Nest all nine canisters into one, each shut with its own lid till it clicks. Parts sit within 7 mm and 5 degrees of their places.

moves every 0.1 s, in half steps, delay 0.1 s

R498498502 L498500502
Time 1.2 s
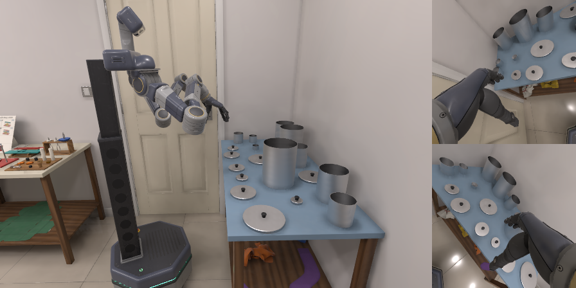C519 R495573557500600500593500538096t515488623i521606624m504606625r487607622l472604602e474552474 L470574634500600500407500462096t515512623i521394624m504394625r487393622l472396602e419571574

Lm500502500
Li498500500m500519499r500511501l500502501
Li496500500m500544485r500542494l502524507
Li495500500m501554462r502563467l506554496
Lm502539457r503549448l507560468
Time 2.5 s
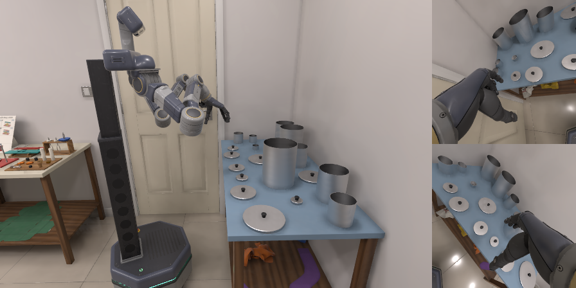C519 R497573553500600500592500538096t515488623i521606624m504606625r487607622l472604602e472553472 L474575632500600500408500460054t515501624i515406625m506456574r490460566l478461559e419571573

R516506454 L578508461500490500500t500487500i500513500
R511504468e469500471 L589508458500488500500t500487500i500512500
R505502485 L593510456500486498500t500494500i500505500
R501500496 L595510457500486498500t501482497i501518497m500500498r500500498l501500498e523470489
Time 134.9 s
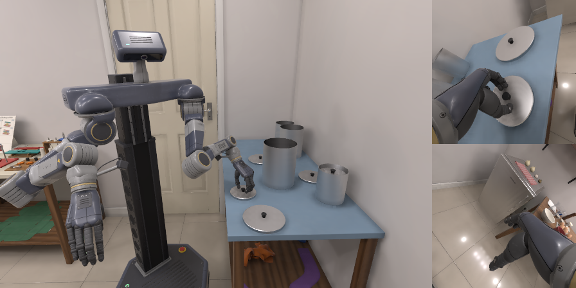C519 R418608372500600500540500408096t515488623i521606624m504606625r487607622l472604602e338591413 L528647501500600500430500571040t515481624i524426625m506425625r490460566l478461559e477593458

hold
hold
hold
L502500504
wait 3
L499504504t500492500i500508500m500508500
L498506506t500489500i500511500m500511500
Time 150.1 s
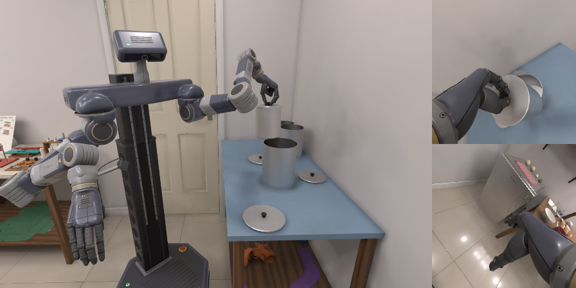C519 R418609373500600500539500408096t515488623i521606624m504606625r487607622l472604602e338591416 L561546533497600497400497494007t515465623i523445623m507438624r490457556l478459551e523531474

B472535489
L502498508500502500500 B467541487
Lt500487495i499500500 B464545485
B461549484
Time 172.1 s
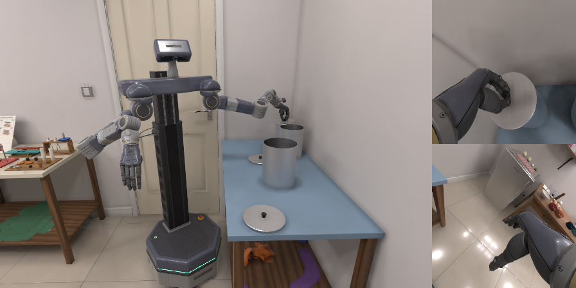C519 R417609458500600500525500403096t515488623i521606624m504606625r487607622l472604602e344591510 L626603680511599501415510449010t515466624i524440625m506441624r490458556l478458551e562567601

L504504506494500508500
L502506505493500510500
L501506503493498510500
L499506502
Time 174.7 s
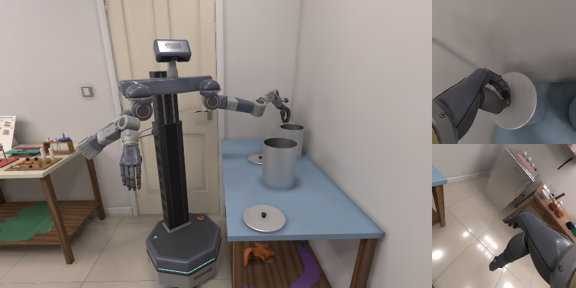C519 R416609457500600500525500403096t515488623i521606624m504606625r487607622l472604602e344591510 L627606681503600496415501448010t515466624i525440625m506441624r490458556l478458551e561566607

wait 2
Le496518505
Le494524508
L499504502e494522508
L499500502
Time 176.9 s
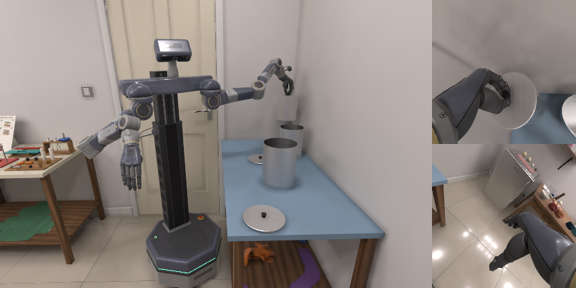C519 R417609458500600500525500403096t515488623i521606624m504606625r487607622l472604602e344591511 L627552675503600497414501448010t515466624i525440625m506441625r490458556l478458551e561540614

L495486463500502500500
L494492456
L491492448498502499500
L490492439498504499500
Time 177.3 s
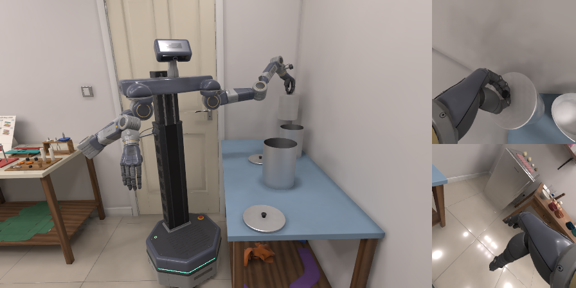C519 R417608458500600500525500403096t515488623i521606624m504606625r487607622l472604602e344591510 L627550666503600496414501449010t515466624i525440625m506441625r490458556l478458551e562540607

L491492432500504500500
L492494424500504500500e503510435
L491494422500504500500e499502429
L491494423500504500500e496502435
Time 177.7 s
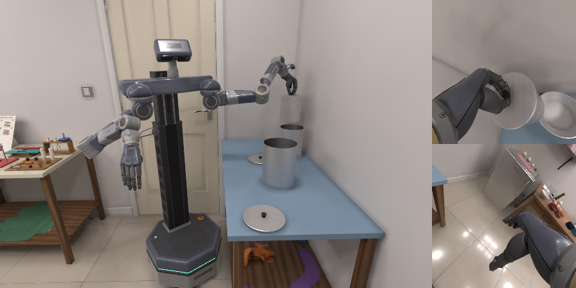C519 R417609458500600500525500403096t515488623i521606624m504606625r487607622l472604602e344591511 L626550651504600496412501452010t515466624i525440625m506441625r490458556l478458551e563544595

L490494430
L491494441500502500500
L493494453
L494492464500502500500
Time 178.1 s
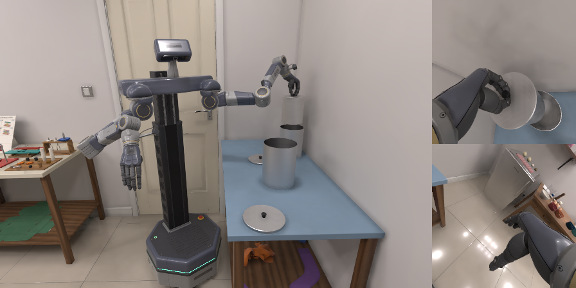C519 R417609458500600500525500403096t515488623i521606624m504606625r487607622l472604602e344591511 L625550636503600496411501454010t515466624i525440625m506441625r490458556l478458551e562546582

L494492475
L496494485500502500500
L495494491
hold
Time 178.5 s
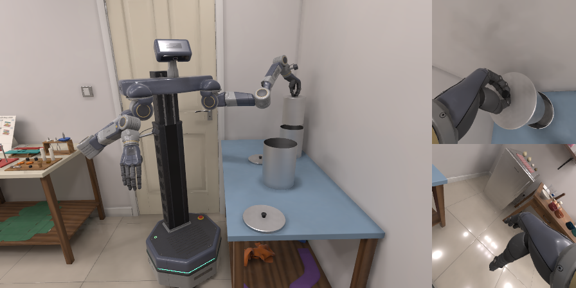C519 R417609458500600500525500403096t515488623i521606624m504606625r487607622l472604602e344591511 L625550631503600496411501455010t515466624i525440625m506441625r490458556l478458551e561547577

hold
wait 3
L496492500
L494492499
hold
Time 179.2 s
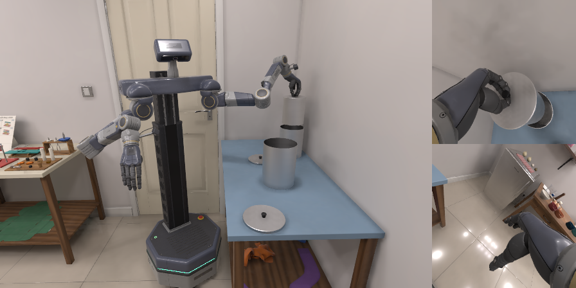C519 R417609458500600500525500403096t515488623i521606624m504606625r487607622l472604602e344591511 L625550631503600496411501455010t515466624i525440625m506441625r490458556l478458551e561547577

hold
L495494496
L493496490499500502500
L492498488
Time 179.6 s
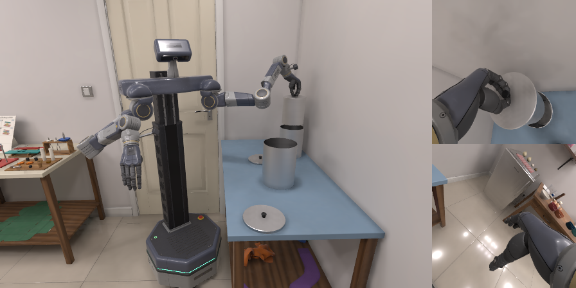C519 R417609458500600500525500403096t515488623i521606624m504606625r487607622l472604602e344591511 L624550630503600496411501455010t515466624i525440625m506441625r490458556l478458551e561547577

L492498488
L492502490
L491506491499500502500
L493510492
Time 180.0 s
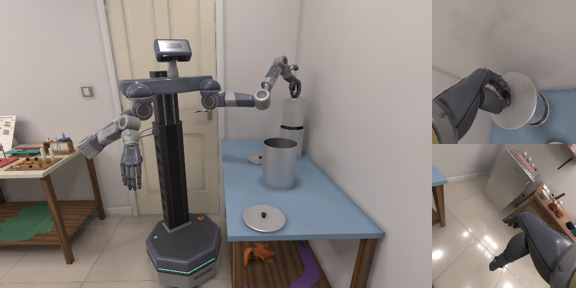C519 R417609458500600500525500403096t515488623i521606624m504606625r487607622l472604602e344591511 L623552627502600496411500455010t515466624i525440625m506441625r490458556l478458551e561548575

L495514496
L496524498
L496534500
L496548500e492536483
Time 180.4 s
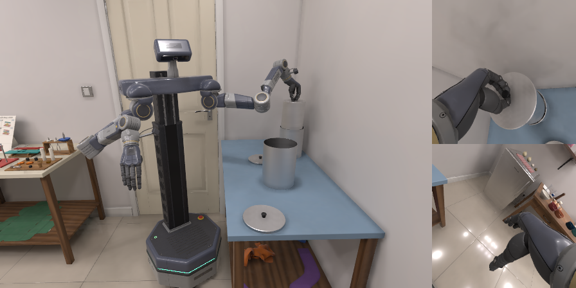C519 R417609458500600500525500403096t515488623i521606624m504606625r487607622l472604602e344591511 L623557626501600496411499455010t515466624i525440625m506441625r490458556l478458551e560552573

L497560501e490542482
L497574501e488552484
L495582502e485556485
L496586500e481558483
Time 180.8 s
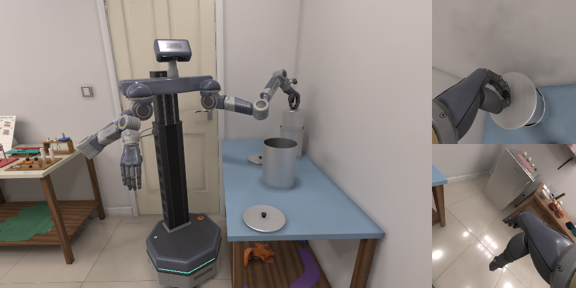C519 R417609458500600500525500403096t515488623i521606624m504606625r487607622l472604602e344591511 L623573626501600495411499455010t515466624i525440625m506441625r490458556l478458551e558562570

L497584501e482554487
L497578501e482550492
L496570500e482542492
L496560500
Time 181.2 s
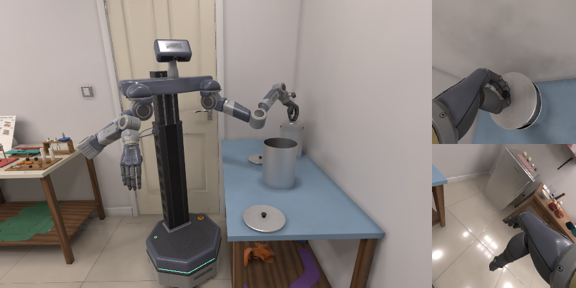C519 R417609458500600500525500403096t515488623i521606624m504606625r487607622l472604602e344591510 L623593626501600495411499455010t515466624i525440625m506441625r490458556l478458551e554574567

L496550500
L496536500
L497524501
L497514501
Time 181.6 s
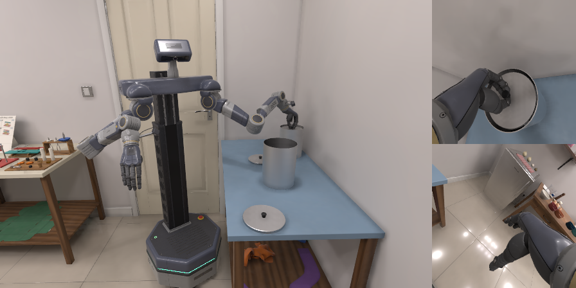C519 R417609458500600500525500403096t515488623i521606624m504606625r487607622l472604602e344591510 L623604626501600495411499455010t515466624i525440625m506441625r490458556l478458551e551581566

L497506501
L496504500t503483494i497508497m500505497
hold
hold
hold
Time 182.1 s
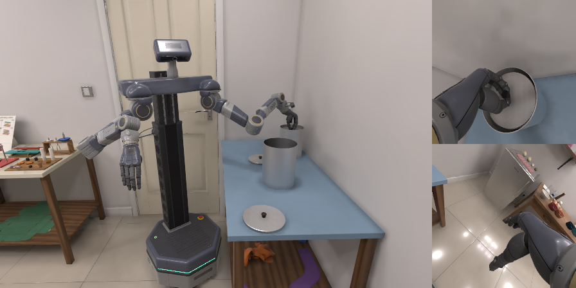C519 R416609458500600500525500403096t515488623i521606624m504606625r487607622l472604602e344591510 L623605626502600496411500455011t515466624i524440625m506441624r490458556l478458551e550583566

L497508501505500504500t502492498i499504499m500503499
L497508501509500504500t500501500i501500500m500501500
Lt500502500i500498500m500499500
L499508502503500503500t500503500i500497500m500497500
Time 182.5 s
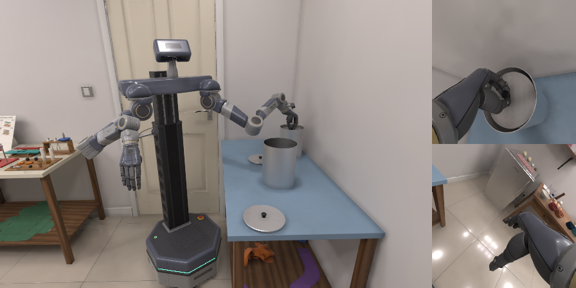C519 R416609457500600500525500403096t515488623i521606624m504606625r487607622l472604602e344591510 L623605626501600499411501455011t515466623i525439625m506440625r490458556l478458551e549583566

Lt499505500i500496500m500496499
L499504502t500510501i500491501m500491500r500501502l500501501
L497500501t500516501i500485501m501486500r501503503l501502505
L497496501t500516501i500484501m501490501r500501506l500501503
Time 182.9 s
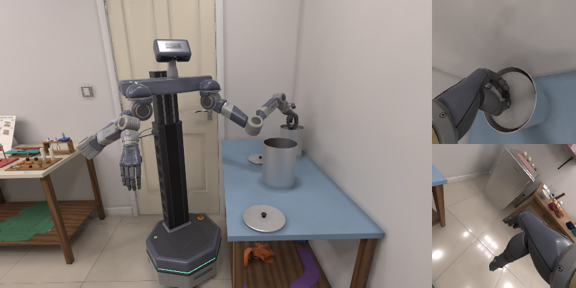C519 R416609457500600500525500403096t515488623i521606624m504606625r487607622l472604602e344591510 L623605626500600500411500455023t515472623i524434625m506433625r490458557l478459552e549584566

L499496502t500513501i499488500m500496501r500501504l501502503
L499496502t500501500i499496499l501502503
Lt500496500i500503500r500500502
Li500505500r500500502
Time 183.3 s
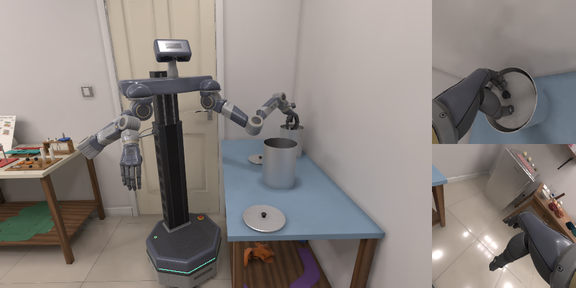C519 R417609458500600500525500403096t515488623i521606624m504606625r487607622l472604602e344591510 L623605626500600500411500455046t515484624i524421625m506426626r490460562l479462557e550583566

Lr500500502l500500502
Li500502500r500500502
L499500502r500500502
L501502503l500499501
hold
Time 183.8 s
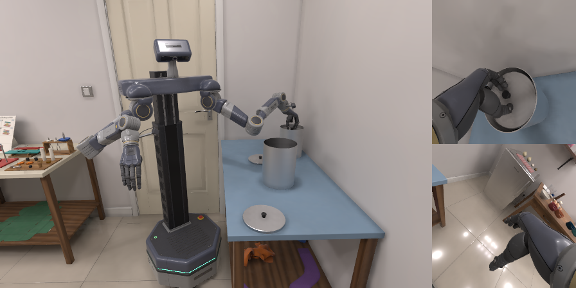C519 R417609458500600500525500403096t515488623i521606624m504606625r487607622l472604602e344591510 L623605626500600500411500455040t515481624i524426625m506426626r490460565l479462559e550583566

hold
Lm501500500
hold
L497494501
L497484501
L497470501
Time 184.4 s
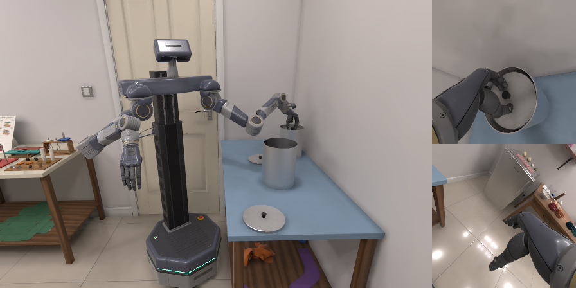C519 R417609458500600500525500403096t515488623i521606624m504606625r487607622l472604602e344591510 L623605626500600500411500455039t515481624i524426625m507426626r490460566l478461560e550583566

L499456502
L486450496500504500500
L462456487500510500500e499482482
L436472476500520500500e485498469
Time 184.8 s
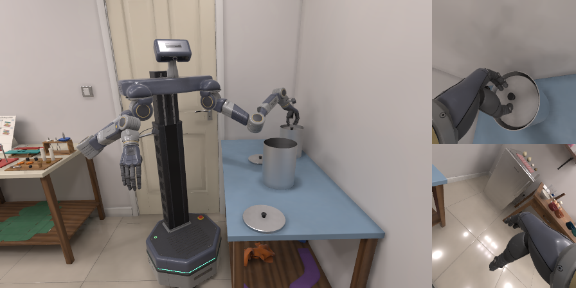C519 R417609458500600500525500403096t515488623i521606624m504606625r487607622l472604602e344591510 L622596626500600500410500456039t515481624i524426625m507426626r490460566l478461560e552579566

L413494465500528500500e472518465
L399512461500532500500
L399524461499532502500
L406542465499530502500
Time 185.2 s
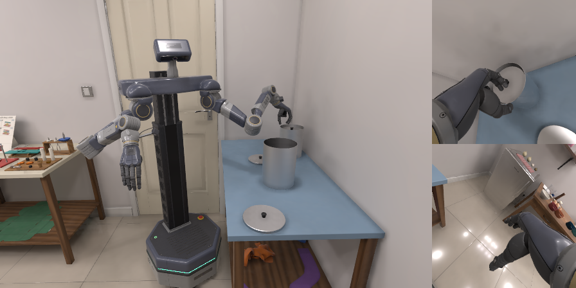C519 R417609458500600500525500403096t515488623i521606624m504606625r487607622l472604602e344591511 L605594619501600501404501474039t515481624i524426625m507426626r490460566l478461560e546582559

L417562469499526502500
L426578474499524502500e437558480
L432586476497522501500e429558483
L436588476497520501500e418560487
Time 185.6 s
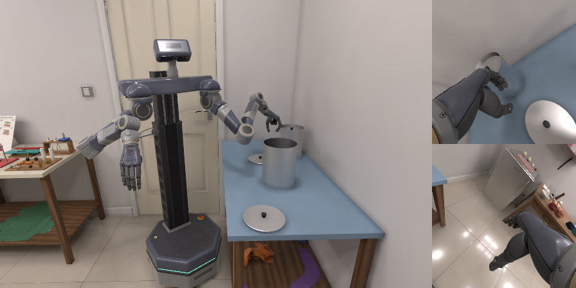C519 R416609458500600500525500403096t515488623i521606624m504606625r487607622l472604602e344591510 L587607611500600501400500494039t515481624i524426625m507426626r490460566l478461560e534594554

L437588478499520502500e412556491
L443586481500518500500e408548494
L451582482500516500500e411534493
L464576488500512500500e429520492
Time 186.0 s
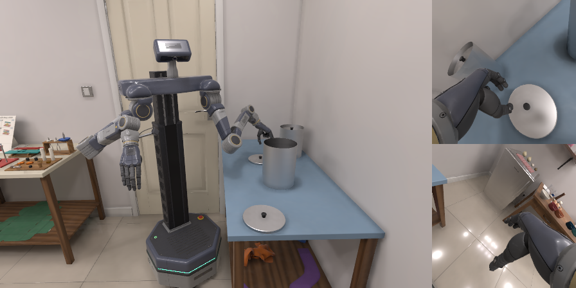C519 R416609458500600500525500403096t515488623i521606624m504606625r487607622l472604602e344591510 L573626606500600500400500509039t515481624i524426625m507426626r490460566l478461560e514607552

L478570495e451508491
L489558500499502502500e471502491
L497544501
L499532502
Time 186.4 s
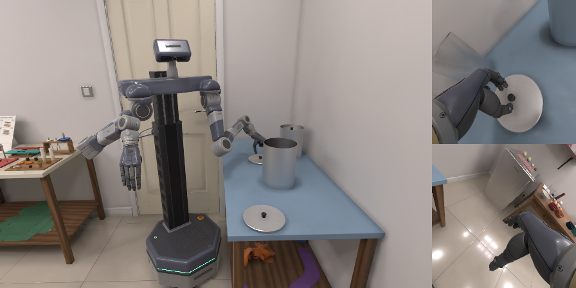C519 R416609457500600500525500403096t515488623i521606624m504606625r487607622l472604602e344591510 L568641604500600500401500514039t515481624i524426625m507426626r490460566l478461560e503609550

L499520502
L499512502
L499506502
hold
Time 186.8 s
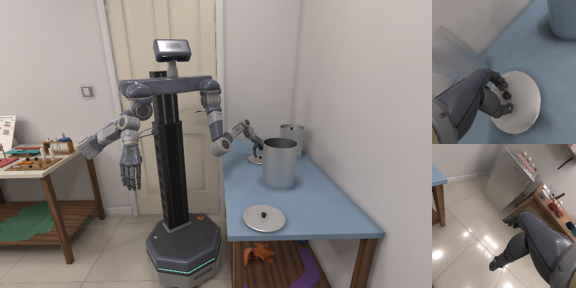C519 R416609457500600500525500403096t515488623i521606624m504606625r487607622l472604602e344591510 L568646604500600500401500515039t515481624i524426625m507426626r490460566l478461560e501609550

hold
hold
L501500503
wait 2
L501504503t500496500i500504500m500505500
L499508502t500488500i500512500m500513500
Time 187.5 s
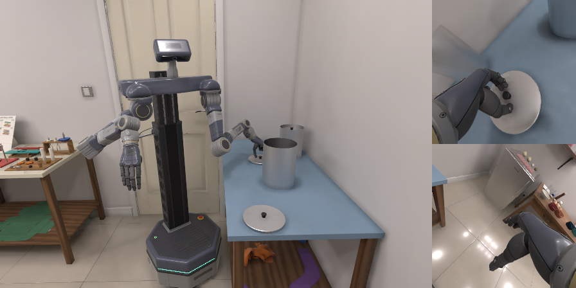C519 R416609457500600500525500403096t515488623i521606624m504606625r487607622l472604602e344591510 L568647604500600500401500515039t515481624i524426625m507426626r490460566l478461560e501609550

Lt500488500m500513500
Lt500489500i500511500m500506500
Lt500496500i500505500m499506500
L502500501t500495500i499500500m500502500
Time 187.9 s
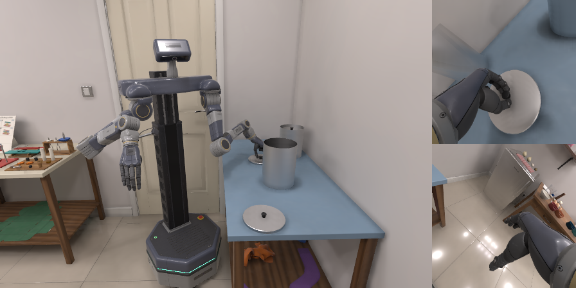C519 R416609457500600500525500403096t515488623i521606624m504606625r487607622l472604602e344591510 L568647604500600500401500515016t515469625i524439626m507438626r490460566l478461560e501609550

L501494503t501495498i499503499m500503498
L499486502t501488496i499506498m500505497r500499498l501500498
L499470502t502482494i499510497m499509496r500500497
L501452503t502482494m499509496r500500497l501500497
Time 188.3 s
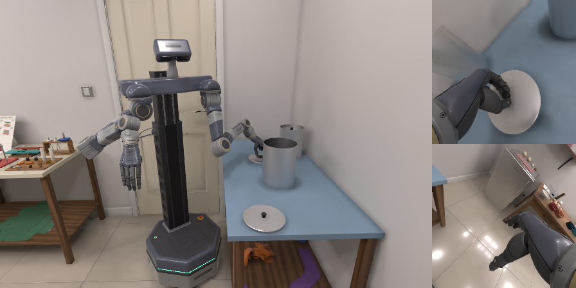C519 R416609457500600500525500403096t515488623i521606624m504606625r487607622l472604602e344591510 L568645604500600500401500515013t515468624i524439625m507439625r490460565l479461559e501609550

L510436507500496500500i498510497m499509496r500500497e532498508
L517422510500494500500t501482494r500500497l501500498e550494511
L523410512500492500500r500500497l500500498e570486514
L528400515500492500500m500508497r500500497l500500498e586474514
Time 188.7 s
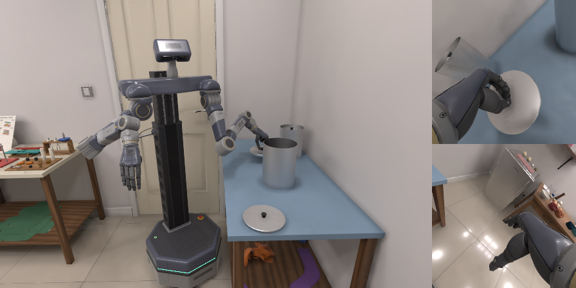C519 R416609457500600500525500403096t515488623i521606624m504606625r487607622l472604602e344591510 L571630605500600500401500512011t515467624i524440625m506441625r490460561l479461556e508609552

L529396518498492499500e595460514
L529396518498492499500r500499497l500499498e595448514
L530396516500490500500e592436510
L534396517500490500500e589410498
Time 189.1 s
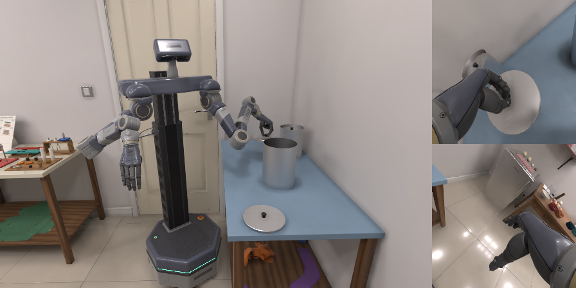C519 R416609458500600500525500403096t515488623i521606624m504606625r487607622l472604602e344591511 L577607609500600500400500505011t515467624i524440625m506441625r490460558l479460553e528601555

L544406524500486500500r499499499l500499499e577386484
L558422533500482500500e558384482
L576452541500476500500e539424500
L591478545500472500500t501482494r500498499l500499499e529462518
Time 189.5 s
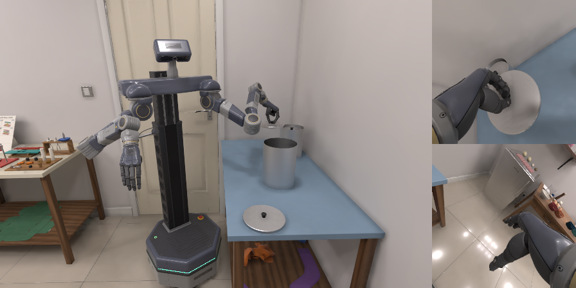C519 R416609457500600500525500403096t515488623i521606624m504606625r487607622l472604602e344591510 L588589614500600499400500493011t515467624i524440625m506441625r490459557l478459552e545578554

L596494550501470498500e525482527
L596500550501468498500e524498539
L593502546501470498500
L584504542501472498500
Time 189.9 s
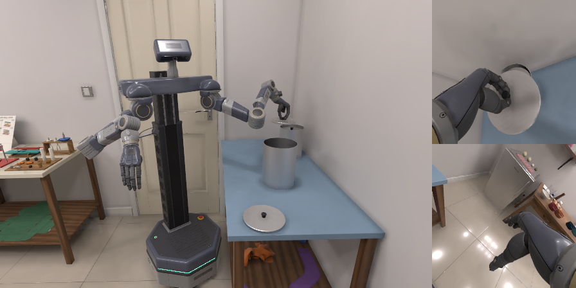C519 R417609458500600500525500403096t515488623i521606624m504606625r487607622l472604602e344591510 L609587625499600500405499470011t515467624i524440625m506441625r490457556l478458551e552572561

L570506534501478498500
L554508526501482498500
L531514514
L513520506499496497500
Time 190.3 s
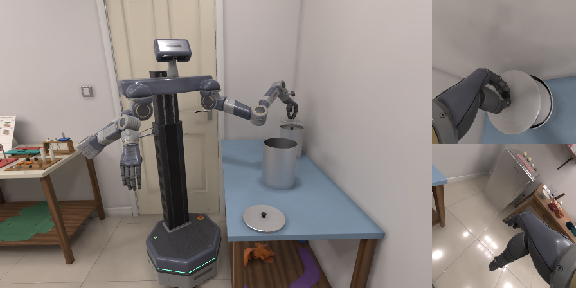C519 R417609458500600500525500403096t515488623i521606624m504606625r487607622l472604602e344591511 L624588632499600500410499456011t515467624i524440625m506441625r490457556l478458551e556570569

L503518503
L498510499
L498504499
hold
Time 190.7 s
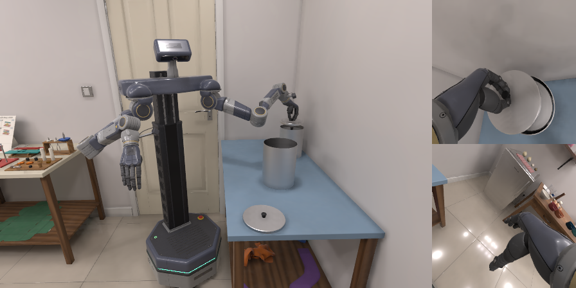C519 R417609458500600500525500403096t515488623i521606624m504606625r487607622l472604602e344591511 L625591632500600500411500455011t515467624i524440625m506441625r490457556l478458551e556572570

hold
hold
Lt500482494m500507497
L496498500
hold
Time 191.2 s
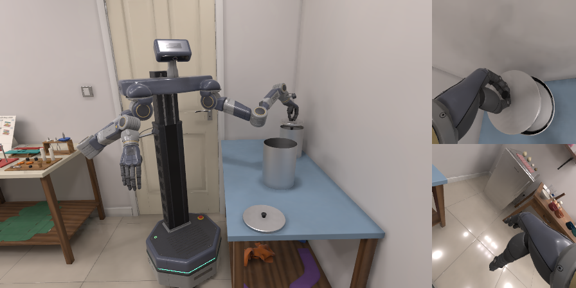C519 R417609458500600500525500403096t515488623i521606624m504606625r487607622l472604602e344591511 L625591632500600500411500455011t514467624i524440625m506441625r490457556l478458551e556572570

hold
hold
L490504489502500496500
L485508476502500490500
L482510468503500488500
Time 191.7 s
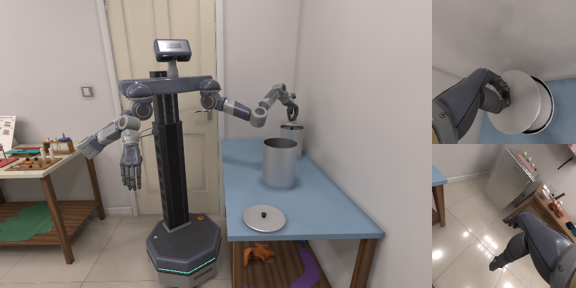C519 R417609458500600500525500403096t515488623i521606624m504606625r487607622l472604602e344591511 L624592631501600500411501455011t514467624i524440625m506441625r490457556l478458551e555573568

L483510468502500490500
L490512482501500494500
L495512496
L498512504
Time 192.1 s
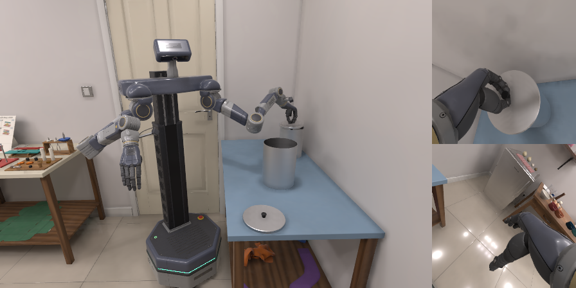C519 R416609457500600500525500403096t515488623i521606624m504606625r487607622l472604602e344591511 L621594625509600502411509455011t514467624i524440625m506441625r490457556l478458551e549579562

L501508503
L503504503
L506500505
L508498506e504492500
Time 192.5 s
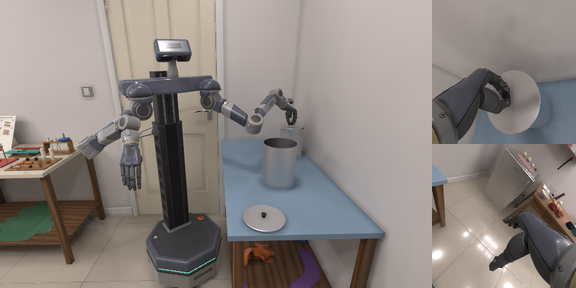C519 R417609458500600500525500403096t515488623i521606624m504606625r487607622l472604602e344591511 L622596625508600502411508455011t514467624i524440625m506441625r490457556l478458551e549580562

L508500506
L506502505498500504500
L504504506497500507500
L502506505496500509500
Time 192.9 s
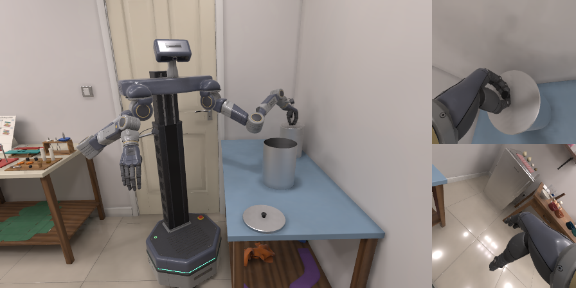C519 R416609457500600500525500403096t515488623i521606624m504606625r487607622l472604602e344591510 L623597626507600501411507455011t514467624i523441625m506441625r490457556l478458551e550578563

L502508505494500508500
L499506502497500507500
L496504500
hold
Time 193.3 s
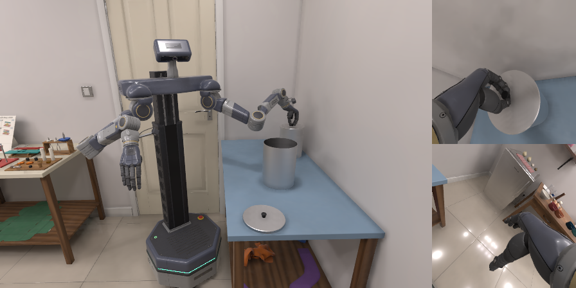C519 R417609458500600500525500403096t515488623i521606624m504606625r487607622l472604602e344591510 L624599626501600498411499455011t514467624i523441625m506441625r490457556l478458551e552576565

L497500501
L497500501
hold
hold
L497504501t502482494i498510496
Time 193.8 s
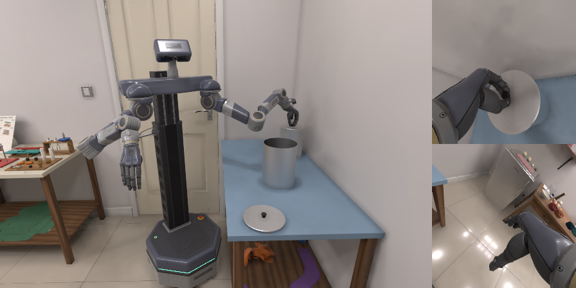C519 R417609458500600500525500403096t515488623i521606624m504606625r487607622l472604602e344591510 L624599626500600498411499455011t514467624i524441625m506441625r490457556l478458551e552577565

L497508501
L497510501
L497516501
L497520501
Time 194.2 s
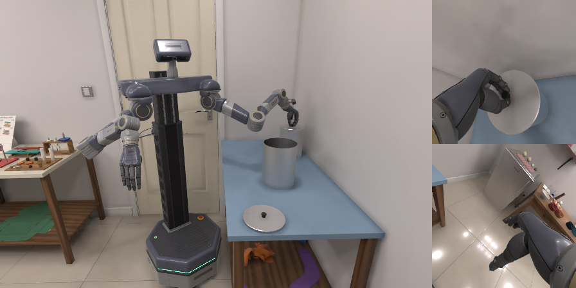C519 R416609457500600500525500403096t515488623i521606624m504606625r487607622l472604602e344591510 L624599626501600498411500455011t514467624i523440625m506440625r490457556l478458551e552577565

L499524502
L499530502
L499534502t503483494i499510497m500508496
L499540502498500504500
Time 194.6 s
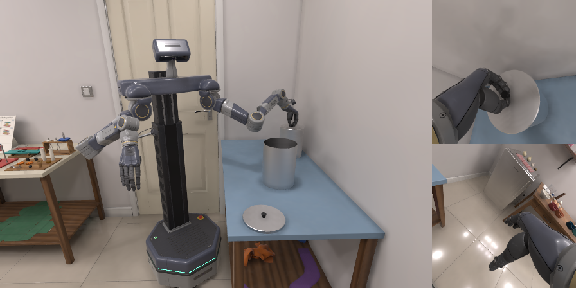C519 R416609457500600500525500403096t515488623i521606624m504606625r487607622l472604602e344591510 L623600626502600498411501455011t514466624i523440625m506441625r490457556l478458551e552578565

L501544503
L504504502499500502500
hold
hold
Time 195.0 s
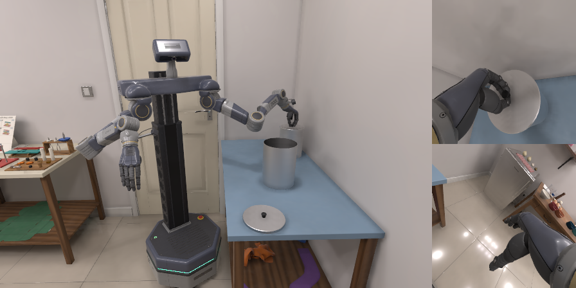C519 R416609457500600500525500403096t515488623i521606624m504606625r487607622l472604602e344591510 L624600626501600498411500454010t515467624i524441625m507442625r490457556l478458551e552578565

hold
hold
hold
L497496501499500502500
